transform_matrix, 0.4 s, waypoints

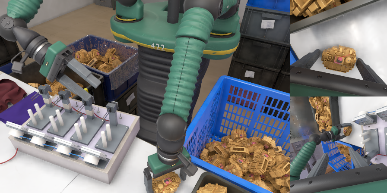R 560 -71 299, -3 81 -58, 2 -58 -81, 62. L 589 181 24, -1 0 -100, 74 -68 -1, 110. Camera 962 275 685, -71 -31 -63, -40 92 -1
right matrix: 0.999 0.023 -0.034 0.560 0.041 -0.581 0.813 -0.071 -0.001 -0.814 -0.581 0.299; gripper: 0.062
left matrix: 0.675 0.737 -0.006 0.589 0.737 -0.675 0.001 0.181 -0.003 -0.006 -1.000 0.024; gripper: 0.110

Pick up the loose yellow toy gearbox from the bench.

right matrix: 0.999 0.023 -0.035 0.560 0.042 -0.580 0.814 -0.071 -0.001 -0.814 -0.580 0.299
left matrix: 0.675 0.738 -0.003 0.590 0.738 -0.675 0.002 0.181 -0.001 -0.003 -1.000 0.017
